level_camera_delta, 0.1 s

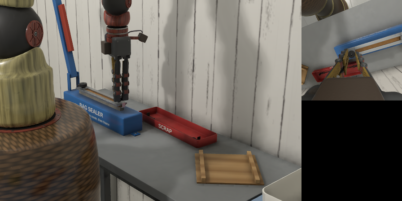R -97 464 1405, 0 100 0, -43 1 91, 24. Camera 576, 0 33 94, 100 0 0

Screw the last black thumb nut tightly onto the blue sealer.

R501501500501556500495
